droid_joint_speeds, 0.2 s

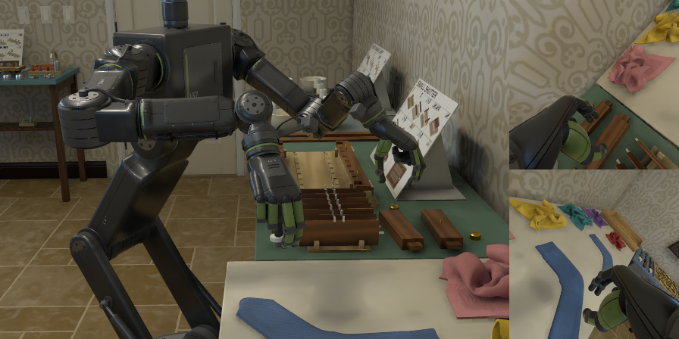R joints 75 64 -75 100 -133 83 -103, 537 -399 156, 0 0 -100, 77 -64 0, 32, tips 15 24 124, 24 70 125, 6 70 125, -10 40 67, -21 39 59. L joints 55 2 -44 80 8 -100 55, 595 30 141, -1 0 -100, -96 -28 1, 47, tips 15 -16 125, 24 -78 125, 6 -78 126, -10 -40 66, -21 -39 60. Torso joints 436. Base. Camera 1007 -1282 588, -49 82 -30, 86 51 -2

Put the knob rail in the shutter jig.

[0.00, 0.00, 0.00, 0.00, 0.00, 0.00, 0.00, 0.67, 0.000, 0.000, 0.000, 0.000, 0.000, 0.000, 0.000, 0.000, 0.000, 0.000, 0.000, 0.000, 0.000, 0.000, 0.000, 0.05, 0.04, 0.07, -0.14, -0.01, 0.06, 0.00, 0.41, 0.000, 0.026, 0.000, 0.000, -0.026, 0.000, 0.000, -0.026, 0.000, 0.000, 0.000, 0.000, 0.000, 0.000, 0.000, 0.000, 0.000, 0.000, 0.00]
